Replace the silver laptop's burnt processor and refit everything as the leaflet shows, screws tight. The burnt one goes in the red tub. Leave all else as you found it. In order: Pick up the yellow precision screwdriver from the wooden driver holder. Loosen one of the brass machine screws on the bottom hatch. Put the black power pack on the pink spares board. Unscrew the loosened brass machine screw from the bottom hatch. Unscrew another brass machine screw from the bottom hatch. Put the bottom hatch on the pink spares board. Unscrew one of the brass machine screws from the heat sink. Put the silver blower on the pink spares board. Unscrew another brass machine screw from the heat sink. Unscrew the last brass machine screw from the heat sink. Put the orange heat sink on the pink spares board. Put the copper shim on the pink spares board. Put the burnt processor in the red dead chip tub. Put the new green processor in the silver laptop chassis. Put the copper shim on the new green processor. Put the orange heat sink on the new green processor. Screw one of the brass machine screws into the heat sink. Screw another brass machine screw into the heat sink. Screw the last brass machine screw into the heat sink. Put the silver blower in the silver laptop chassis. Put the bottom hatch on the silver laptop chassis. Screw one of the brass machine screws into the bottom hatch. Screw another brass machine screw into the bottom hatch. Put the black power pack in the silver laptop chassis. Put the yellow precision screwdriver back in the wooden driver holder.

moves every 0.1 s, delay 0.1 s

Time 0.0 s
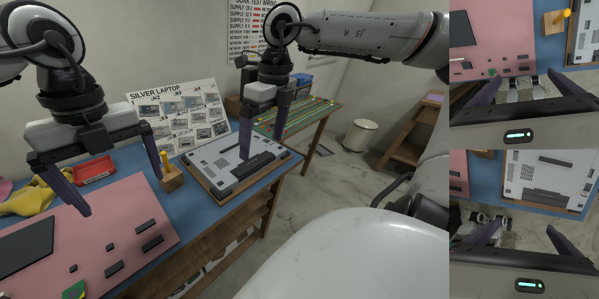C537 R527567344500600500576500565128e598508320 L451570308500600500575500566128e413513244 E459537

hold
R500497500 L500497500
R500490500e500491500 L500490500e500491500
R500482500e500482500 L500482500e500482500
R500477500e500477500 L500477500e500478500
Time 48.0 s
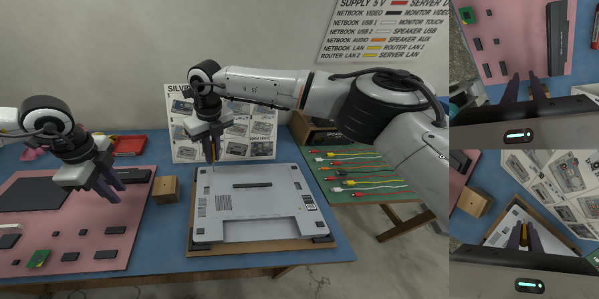C545 R492603343500600500576500565017e556532305 L426608313500600500494500600028e372530262 E500545

hold
hold
R500500500
R500495500500503500500
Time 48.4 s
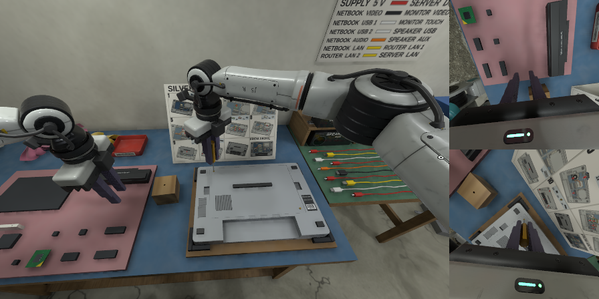C545 R492603343500600500569500573017e556532305 L426608313500600500494500600028e372530262 E500545

R500494500500524500500
R501497500500547500500e501492499
R501500500500556500500
R500500500500558500500
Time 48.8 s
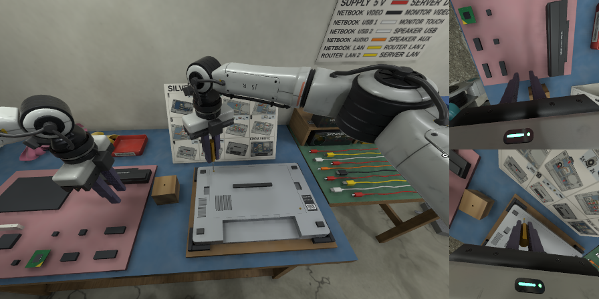C545 R492602343500600500590500544017e556530305 L426608313500600500494500600028e372529261 E500545

R500500500500558500500
R500499500500558500500
R500499500500559500500
R500500500501559500500
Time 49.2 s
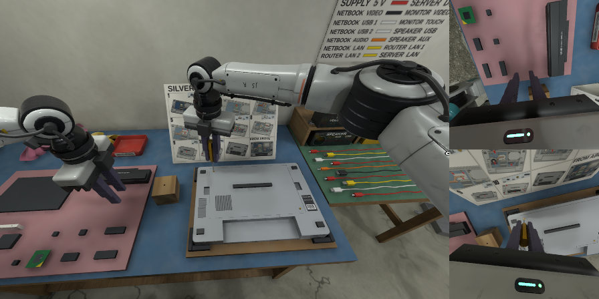C545 R492602343500600500591500459017e556529305 L426608313500600500494500600028e372530261 E500545

R500501500501558500500
R501500500500558500500
R501500500500558500500
R500500499500559500500
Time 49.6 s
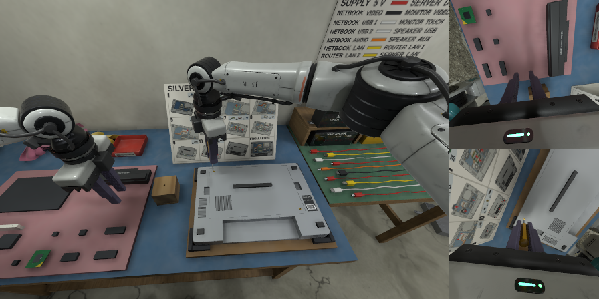C545 R492602343500600500526500403017e556527304 L426608313500600500494500600028e372530261 E500545

R499500499500559500500
R499499500501558500500e498493499
R500500500501558500500
R500500499500558500500
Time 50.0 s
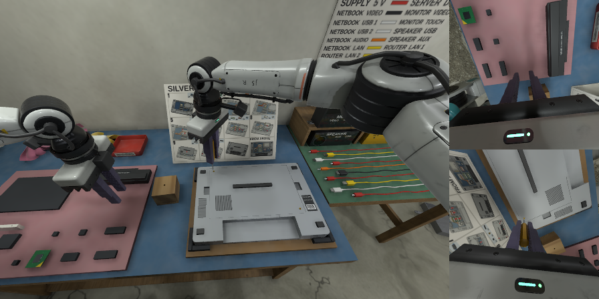C545 R492602343500600500442500419017e556525304 L426608313500600500494500600028e372530261 E500545

R500500500500559500500
R500500500500559500500
R500500500500558500500e497491498
R500500500500558500500
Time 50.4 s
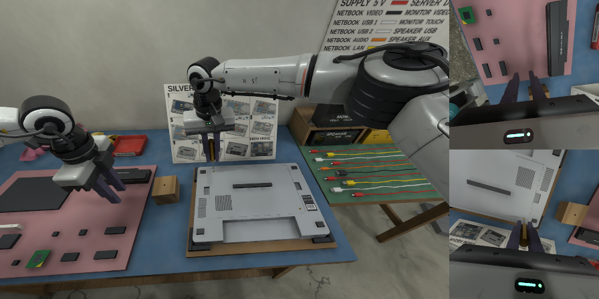C545 R492602343500600500400500494017e555523304 L426608313500600500494500600028e372530261 E500545

R499499500501558500500
R499500500500558500500
R500500501500559500500
R500500500500559500500
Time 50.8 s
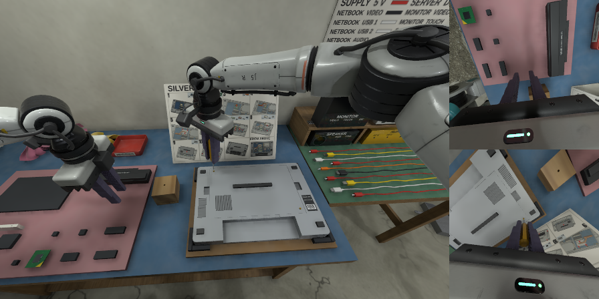C545 R492601343500600500432500573017e554519303 L426608313500600500494500600028e372529261 E500545

R500501500500558500500
R500502500500554500500
R500504500500534500500
R500505500500508500500
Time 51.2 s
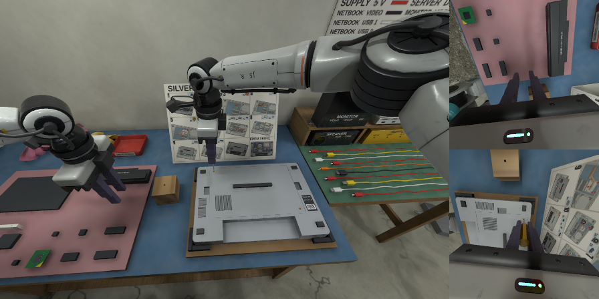C545 R492602343500600500502500600017e553517302 L426608313500600500494500600028e372529261 E500545

R500505500499477500500
R500506500499453500500
R500506499500443500500
R501506499500441500500
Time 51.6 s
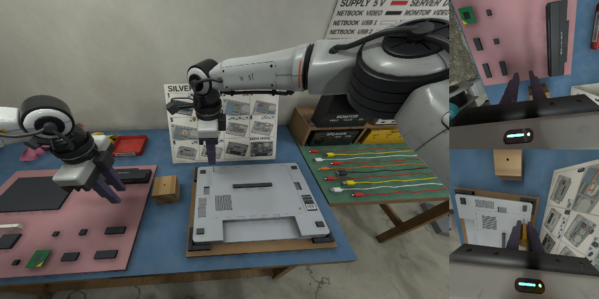C545 R492603343500600500486500599017e553519303 L426608313500600500494500600028e372530262 E500545

R501506500500440500500
R501507501499440500500
R501507501500440500500
R501507501500441500500
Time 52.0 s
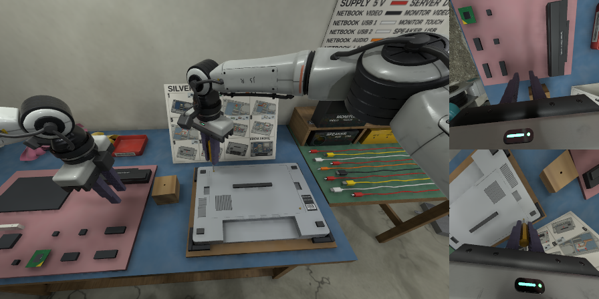C545 R492603343500600500415501552017e554522304 L426608313500600500494500600028e372530262 E500545

R501507501500441501500
R501507502500440501500
R501507502500440501500
R500507502501440500500e501504501
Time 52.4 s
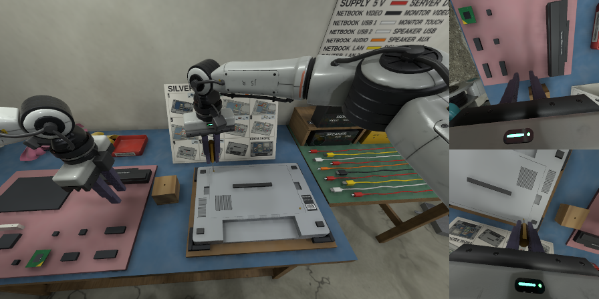C545 R492603342500600499405500468017e555525304 L426608313500600500494500600028e372530262 E500545

R500507502501440501500
R500507502500440501500
R500507502500441501500
R500507502500441501500
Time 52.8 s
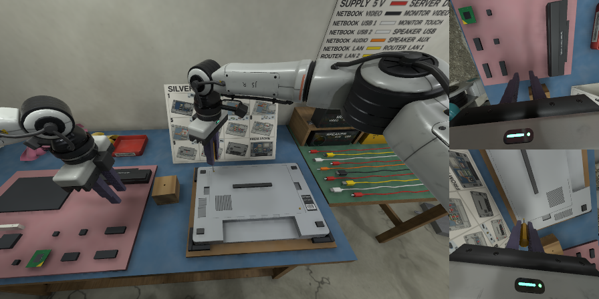C545 R492603343500600499465500406017e556526305 L426608314500600500494500600028e372530262 E500545

R499507502501440501500
R499507502500440501500
R499507502500440501500
R499507501500440501500
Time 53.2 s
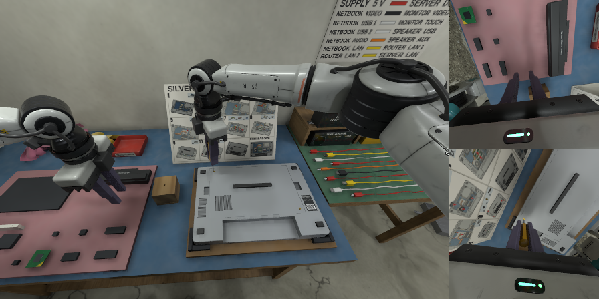C545 R492603343501600499550499414017e556528305 L426608313500600500494500600028e372530262 E500545

R499507501500440501500
R499507501500440501500
R499507501500441501500
R499507501500441501500
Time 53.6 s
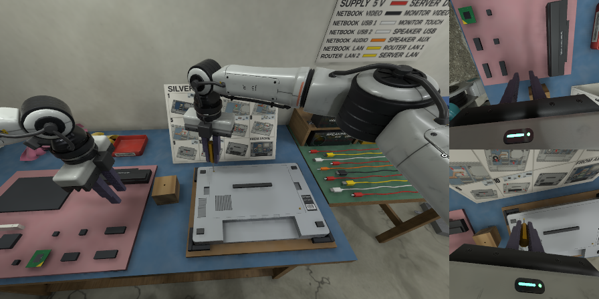C545 R492603343501600500599499485017e556530305 L426608313500600500494500600028e372530262 E500545

R499507501500440501500
R499507500500444501500
R499507500500465500500
R499507500500487500500
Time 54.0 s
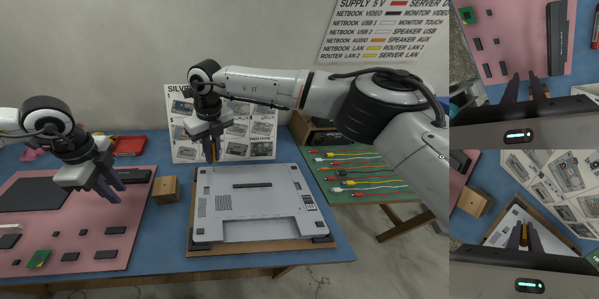C545 R492603343500600500576500565017e556532305 L426608313500600500494500600028e372530262 E500545

hold
R500507501500499501500
R500506501
R499501501
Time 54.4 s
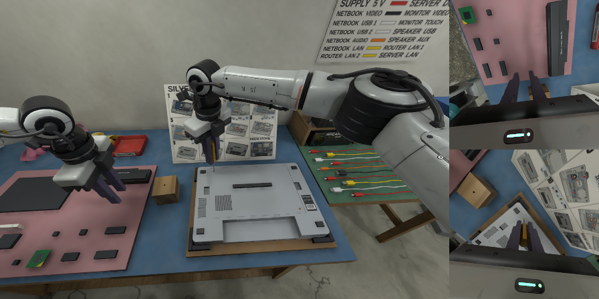C545 R492603343501600500569499573017e556532305 L426608313500600500494500600028e372530262 E500545

R499496501500503501500
R500494501500524501500e501494500
R501496500500546500500e500491499
R501499500500556500500e499494500
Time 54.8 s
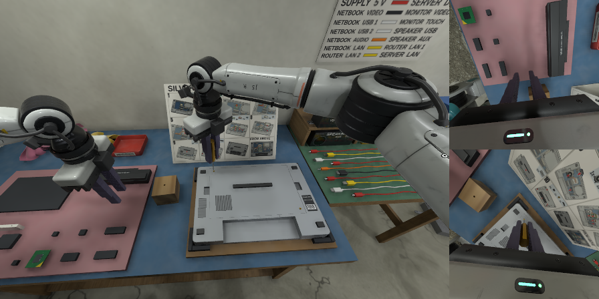C545 R492601343500600500579500561017e557530305 L426608313500600500494500600028e372529261 E500545

R500500500500558500500
R501500500500558500500
R500500500500558500500
R500500500500559500500
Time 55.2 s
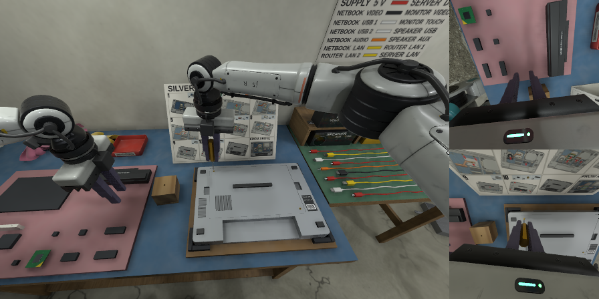C545 R492601343500600500598500480017e556528305 L426608313500600500494500600028e372529261 E500545

R500500500500559500500
R500500500500558500500
R500500499500558500500
R500500499500558500500
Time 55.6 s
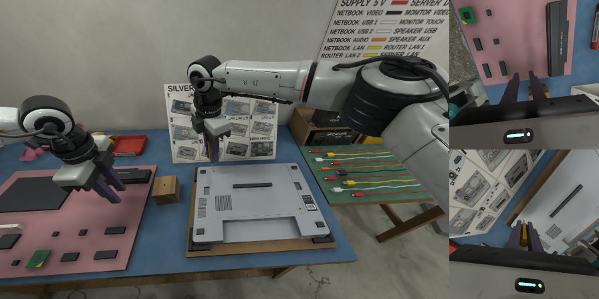C545 R492601343500600500547500412017e556527304 L426608313500600500494500600028e372530261 E500545

R501500500501558500500
R500500500501559500500
R500500500500559500500e497493499
R500500500500558500500
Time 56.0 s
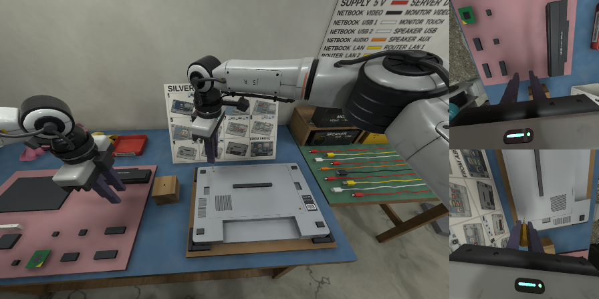C545 R492601343500600500461500408017e556525304 L426608313500600500494500600028e372530261 E500545

R500500500500558500500
R499500499500558500500
R499500500500558500500
R500500500500558500500
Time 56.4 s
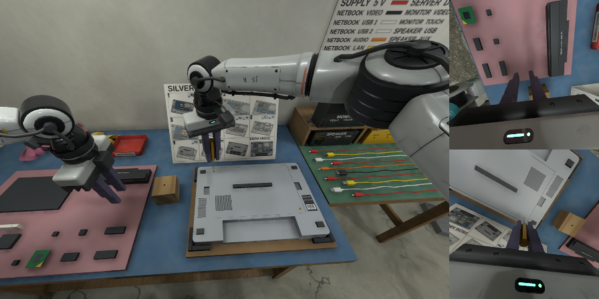C545 R492601343500600500404500471017e555523304 L426608313500600500494500600028e372529261 E500545

R500500500500559500500
R500500500500559500500e496491498
R499500500500558499500
R499499500500558499500
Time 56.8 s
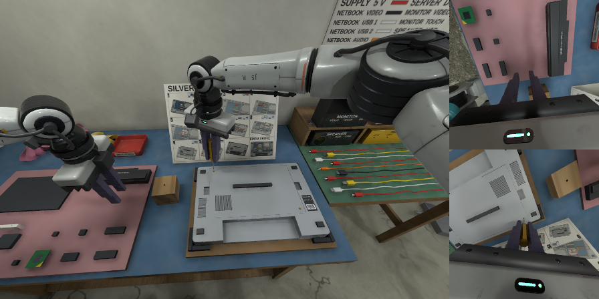C545 R492601343500600500417500556017e554520303 L426608313500600500494500600028e372529261 E500545

R500500500500558500500
R500501501501558500500
R500503500500555500500
R500504500500534500500
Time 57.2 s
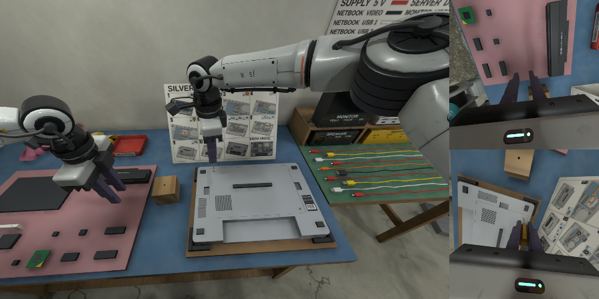C545 R492601343500600500490500600017e552517302 L426608313500600500494500600028e372529261 E500545

R500505500500508500500
R501506500500477500500
R501506500500453500500
R501506500500443500500
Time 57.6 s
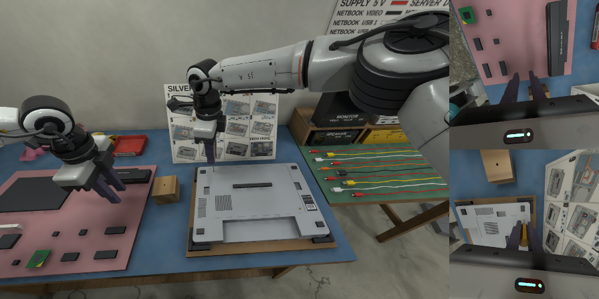C545 R492603343500600500506500600017e552517302 L426608313500600500494500600028e372530262 E500545

R501506500500441500500
R501506501500441500500
R501506501500441500500
R502506501500440500500
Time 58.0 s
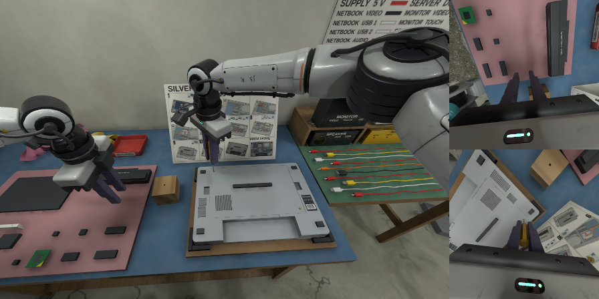C545 R492603343500600500436500577017e554521303 L426608313500600500494500600028e372530262 E500545

R502506502501440500500
R501506502501441500500
R501506502501441500500e502504501
R501506502500440500500
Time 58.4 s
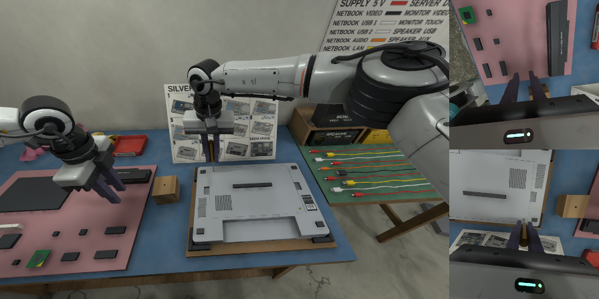C545 R492603343500600500401500489017e555524304 L426608313500600500494500600028e372530262 E500545

R501506502500440500500
R501506502500441500500
R501506502501441501500
R500506503501440501500
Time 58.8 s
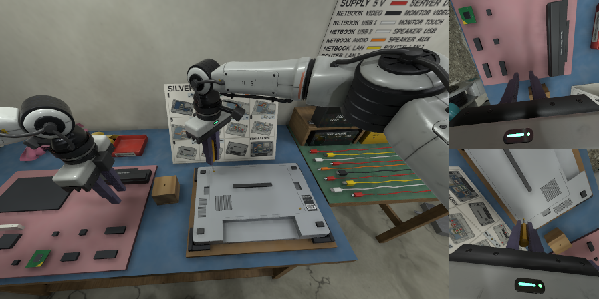C545 R492603343501600499446500416017e555525304 L426608313500600500494500600028e372530262 E500545

R500506502500440500500
R500506501500441500500
R501506501500441500500
R501506501500441500500
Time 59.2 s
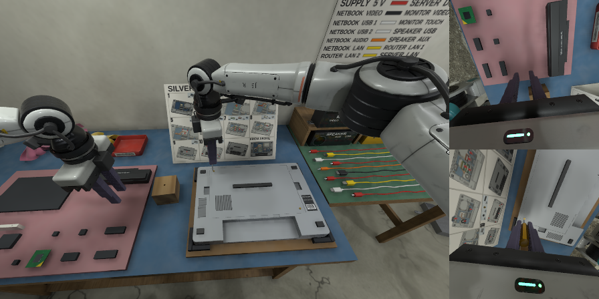C545 R492603343500600500531500405017e556528305 L426608313500600500494500600028e372530262 E500545

R501506502500440500500
R500506502500440500500
R500506502501441500500
R500506502501441500500
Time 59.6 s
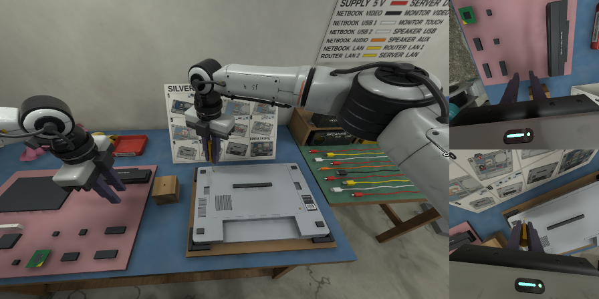C545 R492603343500600499593500464017e556530305 L426608313500600500494500600028e372530262 E500545

R500506502501441500500
R500506502501441500500e502503500
R500506502501444501500e501502501
R500506503501465501500
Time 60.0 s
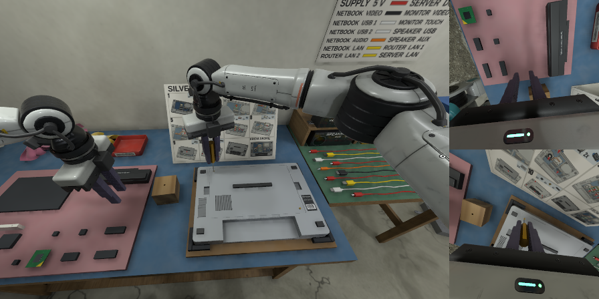C545 R492603343501600499587500548017e556531305 L426608313500600500494500600028e372530262 E500545

R500506503501487501500
hold
R500505500
hold
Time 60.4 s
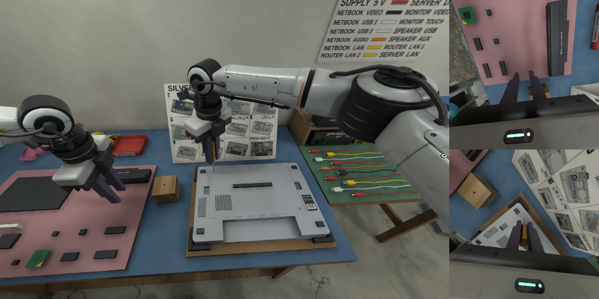C545 R492603343500600500568500573017e556530305 L426608313500600500494500600028e372529261 E500545

R500504501
R500500501
R500495501500504500500
R500494500500524500500
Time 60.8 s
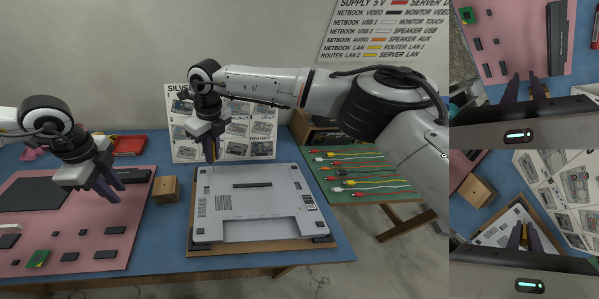C545 R492603343500600500568500573017e556530305 L426608313500600500494500600028e372529261 E500545

R500497500500546500500
R501500500500556500500
R501500500500558500500
R500500500500559500500
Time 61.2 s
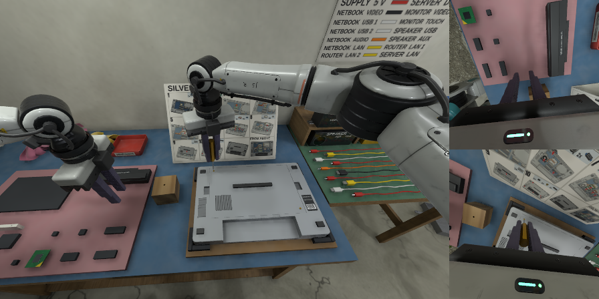C545 R492601343500600500597500524017e557529305 L426608313500600500494500600028e372529261 E500545

R500500500500559500500
R500500500500558500500
R500500500500558500500e499493499
R500500499500559500500
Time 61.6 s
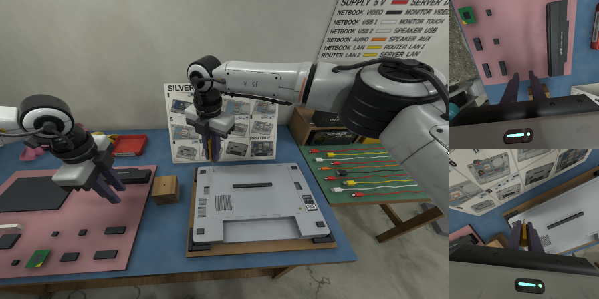C545 R492601343500600500580500440017e556528305 L426608313500600500494500600028e372529261 E500545

R500499500500559500500
R500500500500558500500
R500500500501558500500
R500500499501559500500
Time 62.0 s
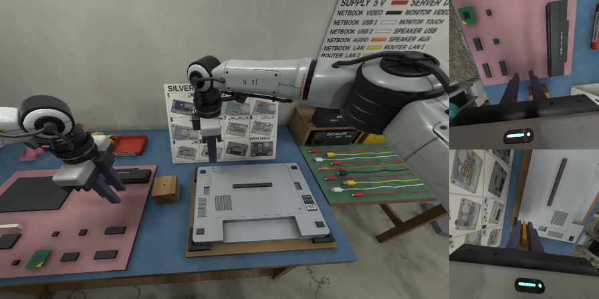C545 R492601343500600500504500400017e556526304 L426608313500600500494500600028e372529261 E500545

R500500499500559500500
R500500500500558500500
R500500500500558500500
R499500500500558500500e496491498
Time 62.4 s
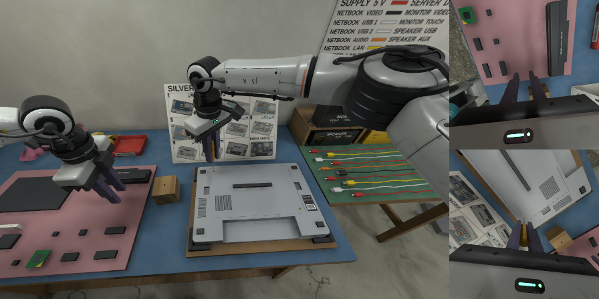C545 R492601343500600500425500434017e555524304 L426608313500600500494500600028e372529261 E500545

R499500500500559500500
R499499500501559500500
R500500500500558500500
R500500500500558500500
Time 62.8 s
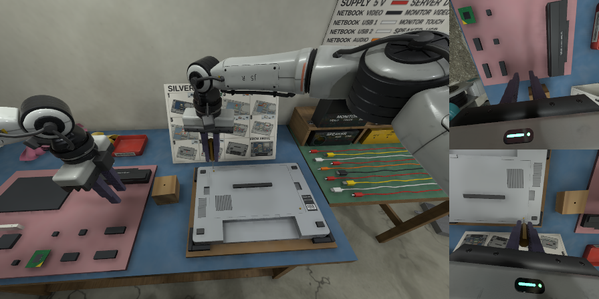C545 R492601343500600500401500516017e554520303 L426608313500600500494500600028e372529261 E500545

R500500500500559500500
R500500500500559499500
R500500500500558500500
R500501501500558500500
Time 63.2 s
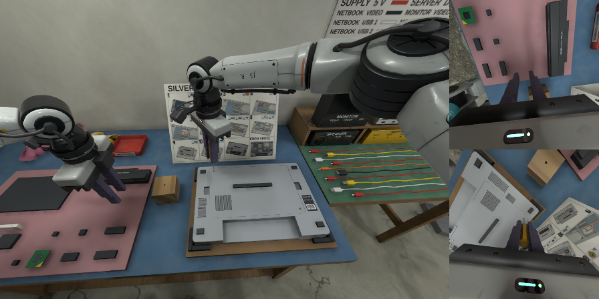C545 R492601343500600500450500587017e553518302 L426608313500600500494500600028e372529261 E500545

R500502500500554500500
R500503500500534500500
R500505500500508500500
R500505500500478500500
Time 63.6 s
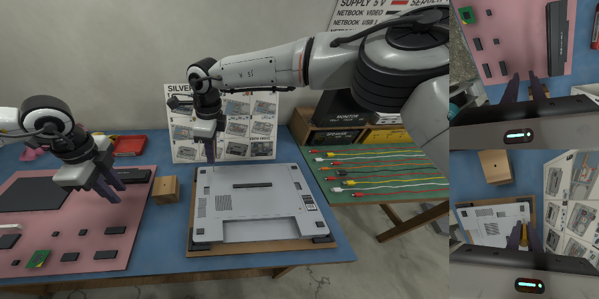C545 R492602343500600500521500598017e552516302 L426608313500600500494500600028e372529261 E500545

R500506499500453500500
R500506500499442500500
R501506500499441500500
R501506500500441500500
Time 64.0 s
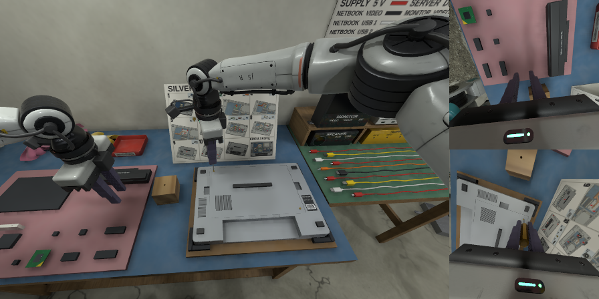C545 R492603343500600500466500594017e552518303 L426608313500600500494500600028e372530262 E500545

R501506500500440500500
R501506501500440500500
R502506502500440500500
R502507502500440501500e504506502
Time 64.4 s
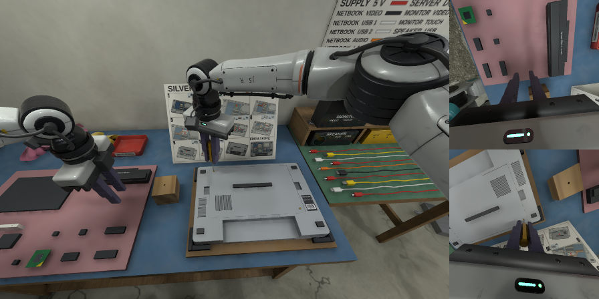C545 R492602343500600499406501533017e554522304 L426608313500600500494500600028e372530262 E500545

R501507502500441501500
R501507503501441500500
R501507503501440500500
R501507502500440500500
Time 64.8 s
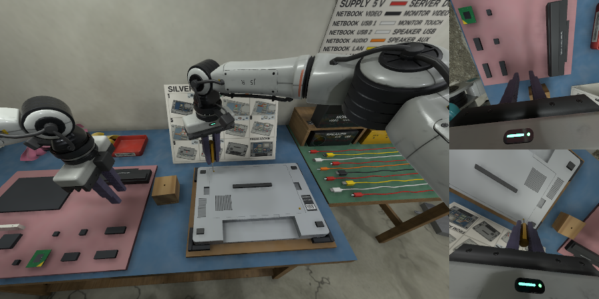C545 R492603343500600499414500448017e555524304 L426609314500600500494500600028e372530262 E500545

R501507502500440500500
R501507502500440501500
R501507502501440501500
R500507502501441500500
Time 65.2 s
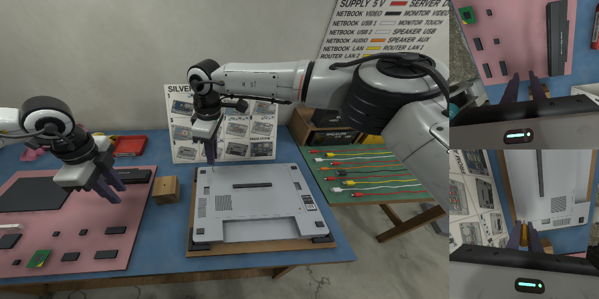C545 R492603343500600499487499401017e555527305 L426609313500600500494500600028e372530262 E500545

R500507503501441500500
R500507503500440500500
R500507503500440501500
R499507503501440501500
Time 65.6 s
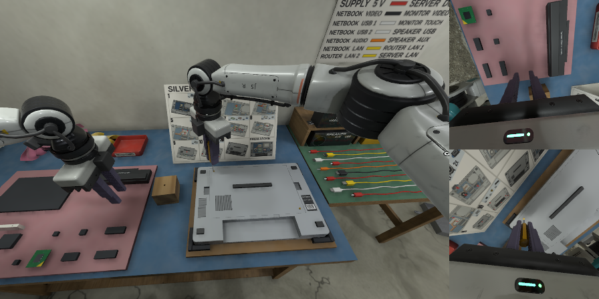C545 R492603343501600499568499427017e556529305 L426609313500600500494500600028e372530262 E500545

R499507503501440501500
R499507503501440501500
R498507502501441501500
R498507502501441502500
